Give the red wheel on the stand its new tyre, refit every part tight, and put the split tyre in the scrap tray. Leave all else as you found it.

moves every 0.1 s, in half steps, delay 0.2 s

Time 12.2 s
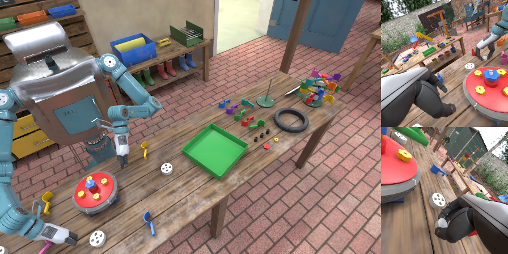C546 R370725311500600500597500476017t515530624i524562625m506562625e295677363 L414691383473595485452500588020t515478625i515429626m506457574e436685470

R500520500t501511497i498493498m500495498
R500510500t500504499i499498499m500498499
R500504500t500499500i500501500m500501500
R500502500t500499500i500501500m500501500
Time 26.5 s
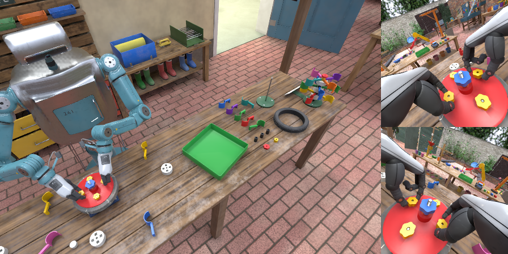C546 R371707355523595521569500427015t515529624i515575625m506544574e276689375 L393707371473595486454500589012t514472625i515433626m506457574e422691461

Rt501515496i501485497m500500497 Lt503484495i503514495m500500497
Rt501513496i501489497m500500497 Lt503484496i502514496m500500497
Rt501515496i501488497m500500497 L498498498i502514496m500500497
Ri502488497m500500497 L498484498m500500497
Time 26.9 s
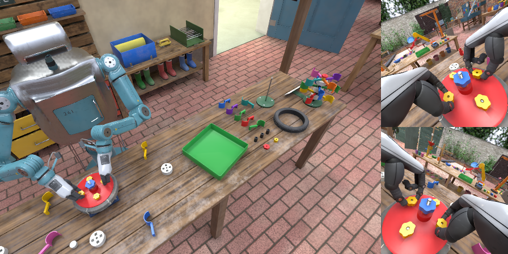C546 R371707355522595521569500427010t515531624i515567625m506544571e276689375 L393707371473595486454500589010t514471624i516435625m506456572e422691461

R500496500m500500497 L500468502500502500500m500500497
R500482500m500500497 L503466516500506500500m500500497
R498470498500498500500m500500497 L506478536500512500500
R488468493500494500500 L510500563500522500500m500500497e539506552
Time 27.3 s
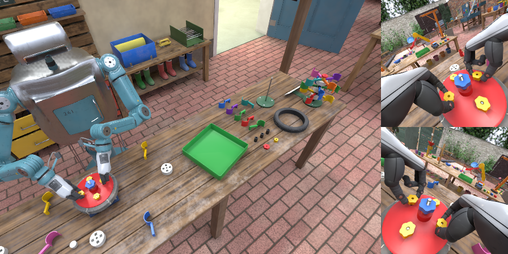C546 R371707355522595521569500427009t515531624i516567625m506544568e276688374 L393703371473595486455500589010t515471624i516435625m507456568e423689460

R473476486500488500500m500500497 L513520585500530500500e549512581
R451498475500478500500 L516534597500534500500m500500497
R434522466500468500500 L516540599502536502500
R422536461500464500500m500501499 L511550581502530502500
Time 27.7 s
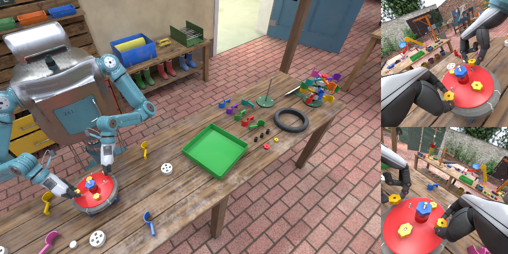C546 R367701353521595522573500432009t515531624i516567625m506544564e271684372 L395704386471595490471501596010t516470624i516435625m507456565e432691475

R422540459500464500500 L509560555500520500500m500499499
R436550466502470500500 L504570530500510500500
R455562477502480500500 L501572512502504500500
R477570489500488500500 L500564502
